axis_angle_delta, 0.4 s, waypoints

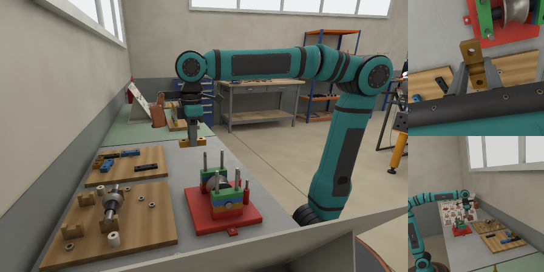R 549 -60 1043, 0 -1 -100, 0 100 -1, 28. Base. Camera 667 551 1282, -23 -91 -34, -97 25 -1

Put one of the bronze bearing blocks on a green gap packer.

position: -6.0 15.8 -0.7; rotation: 0.99 0.15 0.03 0.5; gripper: 0.0
base: 0.0 0.0 0.0
